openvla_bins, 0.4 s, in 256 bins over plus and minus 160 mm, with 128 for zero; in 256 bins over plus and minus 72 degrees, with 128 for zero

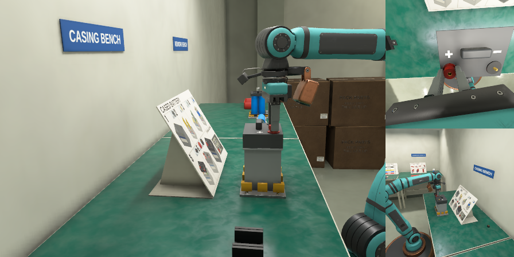R 226 -9 939, 4 97 22, 2 -22 98, 27. Camera 403, -4 -97 -22

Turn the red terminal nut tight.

128 128 128 131 189 141 0
